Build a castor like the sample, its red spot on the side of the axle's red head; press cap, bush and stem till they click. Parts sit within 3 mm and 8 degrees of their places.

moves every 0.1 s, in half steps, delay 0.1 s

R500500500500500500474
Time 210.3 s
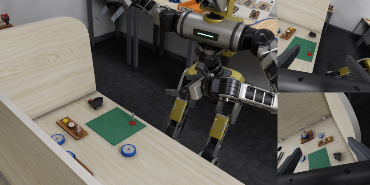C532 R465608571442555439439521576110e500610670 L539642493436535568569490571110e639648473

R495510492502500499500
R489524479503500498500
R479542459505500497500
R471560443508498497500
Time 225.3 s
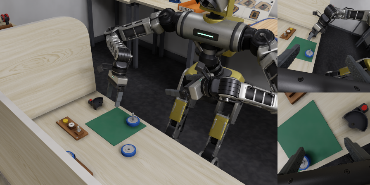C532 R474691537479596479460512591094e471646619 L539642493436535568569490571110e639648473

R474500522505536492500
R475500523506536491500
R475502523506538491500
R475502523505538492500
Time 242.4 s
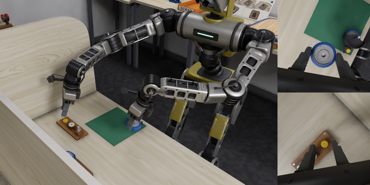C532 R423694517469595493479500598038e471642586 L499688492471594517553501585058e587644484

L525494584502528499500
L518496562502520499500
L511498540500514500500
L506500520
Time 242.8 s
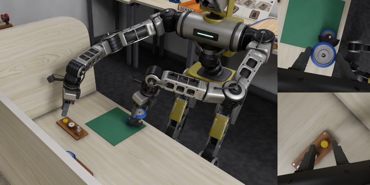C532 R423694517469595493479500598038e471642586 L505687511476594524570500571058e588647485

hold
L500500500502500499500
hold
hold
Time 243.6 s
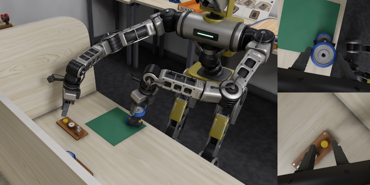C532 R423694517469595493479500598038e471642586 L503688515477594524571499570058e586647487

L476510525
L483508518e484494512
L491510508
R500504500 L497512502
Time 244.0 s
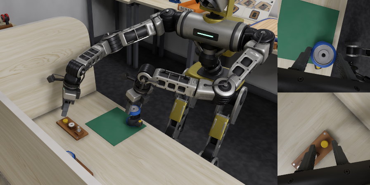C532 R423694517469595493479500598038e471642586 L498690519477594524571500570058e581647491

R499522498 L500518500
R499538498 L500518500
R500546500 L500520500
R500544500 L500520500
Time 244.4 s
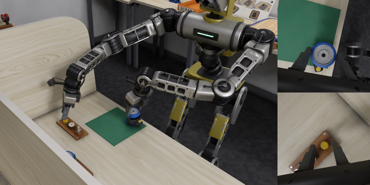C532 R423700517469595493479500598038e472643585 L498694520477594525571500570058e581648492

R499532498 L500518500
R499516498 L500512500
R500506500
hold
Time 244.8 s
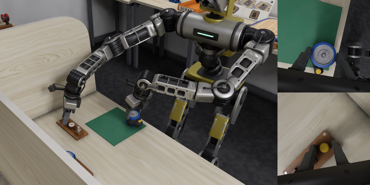C532 R423705517469595493479500598038e473646584 L498697520477594524571500570058e581650493

R500502500500500500471 L500500500500500500526
R500500500
hold
hold
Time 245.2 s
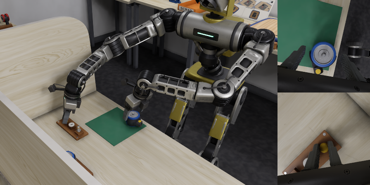C532 R423706517469595493479500598021e473646584 L498697520477594524571500570084e581650492

L500500500
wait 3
R500496500 L500496500
R500480500500496500500 L502480499498502501500
R504460500500492500500 L503464493498506501500
R522440500500486500500 L511466481496518505500
R543432504500480500500 L521478470491528508510
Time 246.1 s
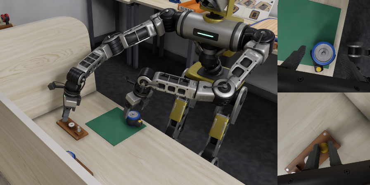C532 R423701517469595492476500597021e472644586 L498693519477594524573501569084e581648491

R573450506500476500500 L524484463489534509500
R597476507500472500500 L524488463490536511500
R610494508502470499500 L524490463490536511500
R612498509502470499500 L526490462489536509500
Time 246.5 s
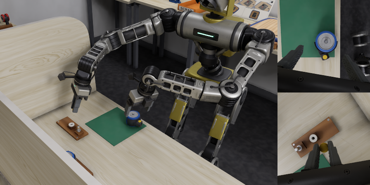C532 R437691518470594487460500591021e469643596 L503689512476594523586510549094e587647486

R612498509501472497500 L524490463489536509500e526484474
R612500509501472497500 L524490463490536511500e529486474
R611500507501470497500 L523490462490536511500
R611498507502470499500 L523490462489536509500
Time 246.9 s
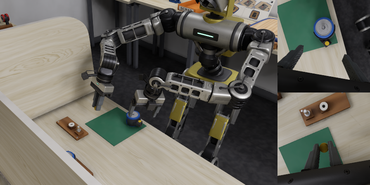C532 R461690520474595481441500581021e469644602 L508687504475594523595520524094e593645481

R612498509500472500500 L524490463489536509500
R612498509500472500500 L524490463489536509500
R602498508502474499500 L526490462489536509500
R590498507502476499500 L524490463490536511500
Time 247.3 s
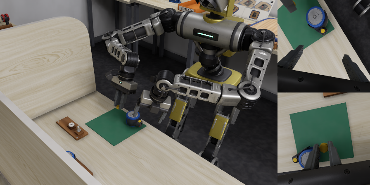C532 R485689522478594476425500566021e470647602 L513685496474594522596528496094e599643477

R567498505499482498500 L524490463490534511500
R545498504499488498500 L524490463489534509500
R523500502 L524490463489536509500
L524490463490536511500
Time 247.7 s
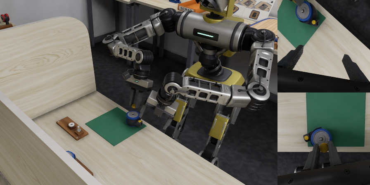C532 R500688524482595473417500555021e471649598 L519682488472594522589533469094e605642474

L524490463490536511500
L524490463489536509500
L524490463489536509500
L522490464489534509500
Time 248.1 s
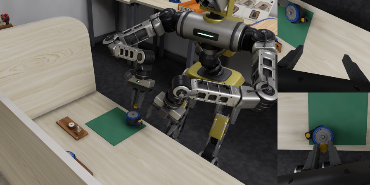C532 R501689524483595473416500555021e472649598 L523680481471593522576536447094e611641472

L518492472493528507500
L513494480494520506500
L507496488
L502498496498504501500
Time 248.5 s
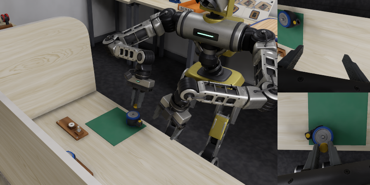C532 R501689524482595473416500555021e472649598 L528678474471593523559536428094e615640471

hold
hold
R492502488
R486506478
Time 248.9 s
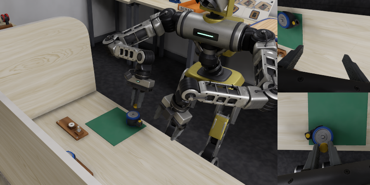C532 R501689524482595473416500555021e472649598 L528678474471593523557536426094e615639470

R485506476
R487506480
R491510487
R497516495
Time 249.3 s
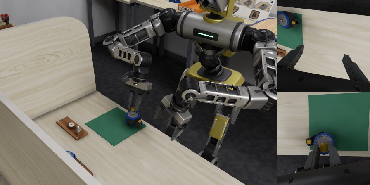C532 R499690520483595473416500555021e472649595 L528678474471593523557536426094e615639470

R500518500
R501518502
R500518500
R500516500
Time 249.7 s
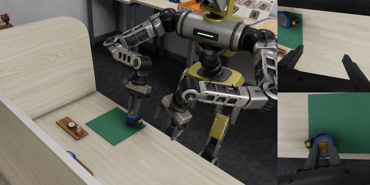C532 R498693518483595473416500555021e473651596 L528678474471593523557536426094e615639471

R500516500
R500524500
R501530502
R501536502
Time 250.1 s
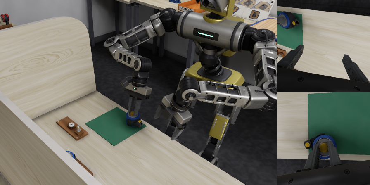C532 R498695518482594472416500555021e473651596 L529678474471593523557536426094e615639471

hold
hold
hold
R499524503503500498500
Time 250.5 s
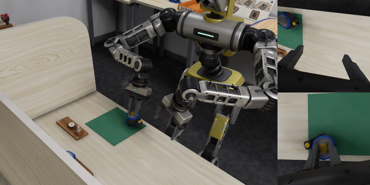C532 R498695518481594471416500555021e473652596 L529678474470593523557536426094e615639471

R499516503
R500508500502500499500
R500504500500500500500
R500502500
R500502500500500500517 L498500501
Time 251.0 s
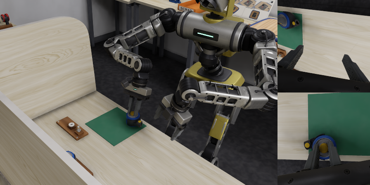C532 R498695518481594471416500555021e473652596 L528678474471593523557536426094e615640470

L492504510498508501500
L485506521496518505500
L480510532493526507500e488500503
L477510538489532509500
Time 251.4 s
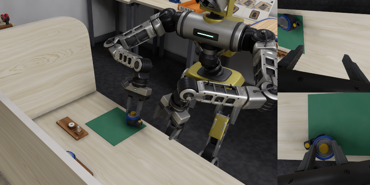C532 R498695518481594471416500555038e473652596 L527679476471593523552536422094e614640471

L474510541489534509500
R500498500 L472512542490534511500
R500484500 L474512541490534511500
R494468499 L473512543490536511500
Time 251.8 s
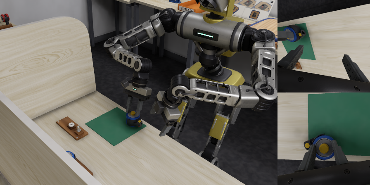C532 R498695518481594471416500555038e473652596 L521681484470592524529532410094e609641472

R466466495500504500500 L473512543489536509500
R434478490502510499503 L473512543489534509500
R410492486502514499500 L472510542490534511500
R400502485502514499500 L474512541490534511500
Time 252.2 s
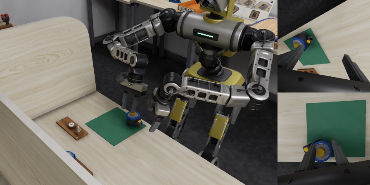C532 R491689517481594472418500557041e471649597 L515683493470592524502526403094e604642475

R398506485500514500500 L474512541491534508500
R396508486500514500500 L473510543491536508500
R396508486502516499500 L472510542490536511500
R397506483502516499500 L474512541490534511500
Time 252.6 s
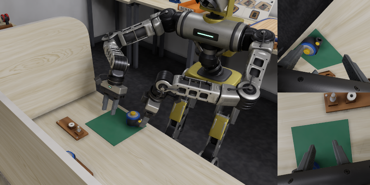C532 R469690514479594475425500566041e470646598 L510686502470592526475519405094e597644478

R398506482500514500500 L474512541490534511500
R400508485500514500500 L475510542490534511500
R406506487500514500500 L475510542489534509500e469494518
R416506487501512502500 L475510539489532509500
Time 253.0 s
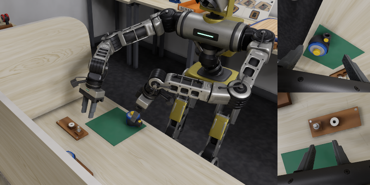C532 R447692510477595479433500574041e470644593 L504688511469591527450509414094e591645482

R434504490501510502500 L479508530493526507500
R457502492500506500500 L485506521494518506500
R480500494 L493502512498510504500
hold
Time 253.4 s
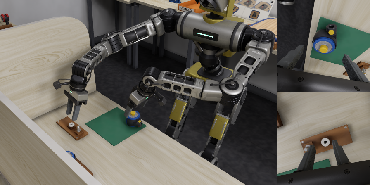C532 R433693508476595481438500579041e472642586 L499690518470591527434501425094e586644485

hold
hold
L500516500500502500500
L500534500
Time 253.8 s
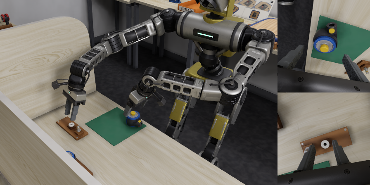C532 R432693508476595481438500579041e472642585 L499690518470591528433500426094e586644485

L500548500500502500500
L500552500500504500500
L500542500
L500530500
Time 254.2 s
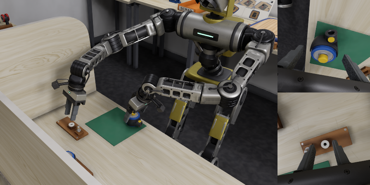C532 R432693508476595481438500579041e472642585 L499699518471591529431500428094e586648487

L500518500
L500512500
hold
hold
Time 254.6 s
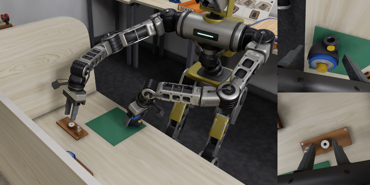C532 R432693508476595481438500579041e472642585 L499704519471591529430500428094e586650489

L499500498500500500462
hold
hold
hold
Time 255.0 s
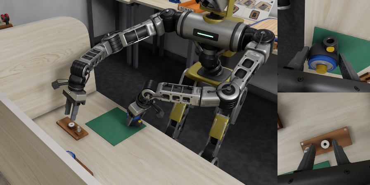C532 R432693508476595481438500579041e472642585 L499704518471591529430500428069e586651489

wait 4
L500496500
L501482502502498499500
L503468501504494495500
L503470501511486488500
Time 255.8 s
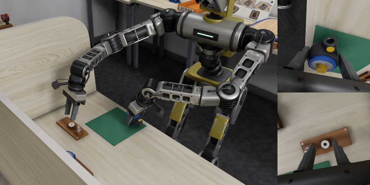C532 R432693508476595481438500579041e472642585 L499701519471591529431501427068e586650488

L501480502517478482500
L501488502519474478500
L502492503519474478500
L504494502519474478500
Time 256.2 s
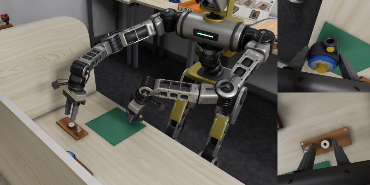C532 R432693508476595481438500579041e472642585 L500698519478591536445519419068e584648489

L504496502519474478500
L501496502519474478500
R500504500 L501496502519474478500
R500520500 L502496503518474479500
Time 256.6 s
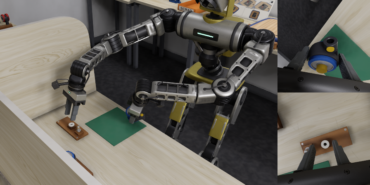C532 R432693508476595481438500579041e472642585 L500697519485588546467539414068e581648492

R501538502 L502498503518474479500e490496506
R501544502 L501498502519474478500
R499542503 L501496502519474478500
R500528500 L500496504519474478500
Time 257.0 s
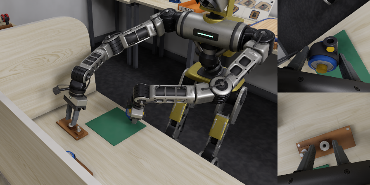C532 R432701508476595481438500579041e473645585 L500696520489583555491554416068e579648493

R500516500500502500470 L499496503519474478500
L501498502519474478500
L501498502519474478500
L501498502518474479500
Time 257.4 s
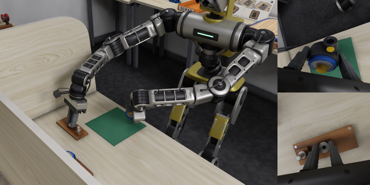C532 R432703508476595481439500579024e473646584 L501696520490576564516565426068e577648496

L499496503518474479500
L498498501519474478500
R500498500 L498498501519474478500
R500482500 L498498501519474478500
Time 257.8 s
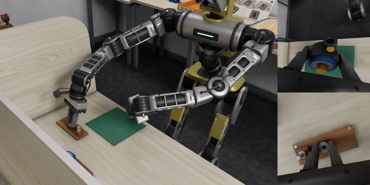C532 R432703508476595481439500579024e473646584 L500695521488568572541570441068e577649497

R503458501500498500500 L498496501519474478500
R511432502500496500500 L499496503519474478500
R526418507500492500500 L498498501519474478500
R554428513500482500500 L498498501518474479500
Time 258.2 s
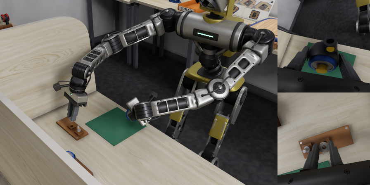C532 R434693508476595481437500578024e472643586 L500695521484559579562568461068e577651497

R582452521500472500500 L498498501518474479500
R599476525502466499500 L497498499519474478500
R605490528502464499500 L496498498520472480500e517514489
R608496528502462499500 L496500500519472478500
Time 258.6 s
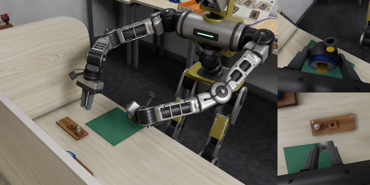C532 R451684513480595476422499563024e469641596 L499694521477551583578561484068e580654497

R610496527501462497500 L497500499519474478500
R610496527501462497500 L497500499520474480500
R608498528502464499500 L497502499518474479500
R608498528502464499500 L496502498518474479500
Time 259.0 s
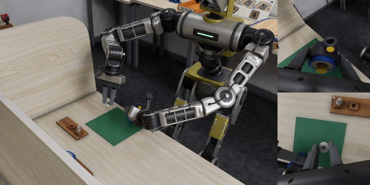C532 R474682519487595472408499539024e468642604 L499695521467543584587548509068e584658495

R607496526499464498500 L497506499518476479500
R599496525499466498500 L499518498515482486500
R585496522502470499500 L498524501507490493500
R562498515502478499500 L499524498
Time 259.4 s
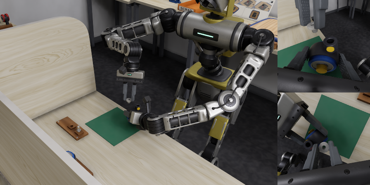C532 R496681525495595469401499515024e469643606 L498697521460539583590535527068e588662495

R541500509502486499500 L500518500
R522500505500492500500 L500510500500500500500
hold
hold
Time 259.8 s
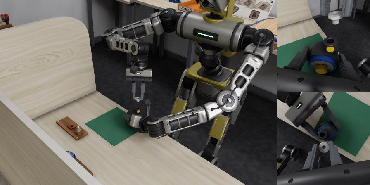C532 R504681527498595469400499505024e469644604 L498700521459538583590534528068e588663497

hold
hold
R498502485
R497504469
R498504463
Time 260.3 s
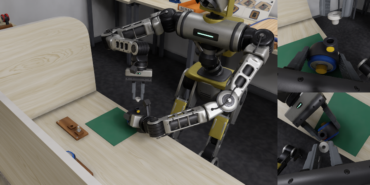C532 R504681526498595469400499506024e469644603 L498700521459538583590534528068e588663497

R498506471
R498510482500500500500
R500514493
R502516499
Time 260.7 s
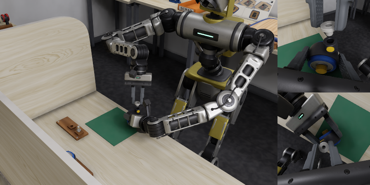C532 R503683519498595470400499506024e470646598 L498700521459538583590534528068e588663497

R500516500
R498516501
R498516501
R500516500
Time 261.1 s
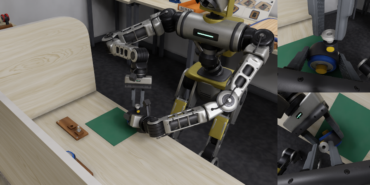C532 R503686519498595469400500506024e471647598 L498700521459538583590534528068e588663497

R500516500
R500516500
R498522501
R498528501
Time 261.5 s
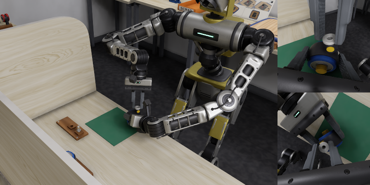C532 R503688519498595469400500506024e471648599 L498700521459538583589535528068e588663497

R498534501
hold
hold
hold
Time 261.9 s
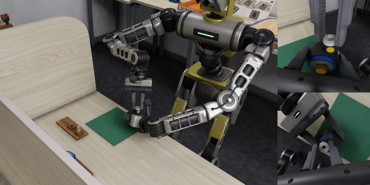C532 R503689519498595467400499506024e471648600 L498700521458538582589536528068e588663497

R498522501
R498514501503500501500
R500508500
R500504500500500500500
R500502500
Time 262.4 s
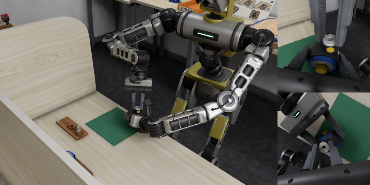C532 R503689519497595468400499506024e471648599 L498700521458538582589536528068e588663497

R500502500500500500517
hold
R500502500
hold
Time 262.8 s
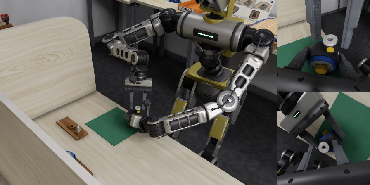C532 R503689519498595468400500506041e471648600 L498700521459538583589535528068e588663497

R500498500
R500482500
R493466497
R469470489500508500500
R438482478500516500500
